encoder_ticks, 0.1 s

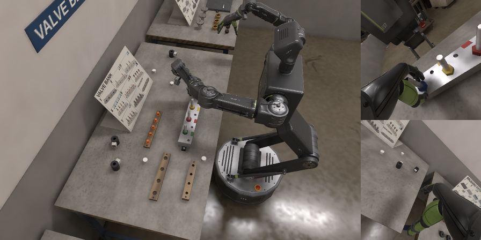R joints 105 105 -75 118 -88 82 -167, 335 -473 218, -1 0 -100, 100 0 -1, 96, tips 15 -12 123, 23 106 124, 6 106 125, -10 40 66, -21 39 60. L joints 90 -2 -96 48 123 -108 -126, 454 -16 68, 0 0 -100, 100 0 0, 36, tips 14 -21 124, 24 -71 125, 6 -73 125, -10 -42 58, -22 -40 52. Torso joints 352. Base. Camera 281 1034 1212, 15 -59 -80, -97 -24 -1
3239,3245,1194,3390,1043,2980,150,96,15,-12,123,23,106,124,6,106,125,-10,40,66,-21,39,60,3070,2022,956,2599,3451,817,615,36,14,-21,124,24,-71,125,6,-73,125,-10,-42,58,-22,-40,52,352,0,0,2048

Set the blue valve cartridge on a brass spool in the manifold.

3239,3246,1194,3391,1043,2980,150,96,15,-12,123,23,106,124,5,106,125,-10,40,66,-21,39,60,3060,2136,985,2728,3497,988,901,39,14,-19,124,24,-75,125,7,-73,125,-10,-39,62,-21,-38,56,352,0,0,2048
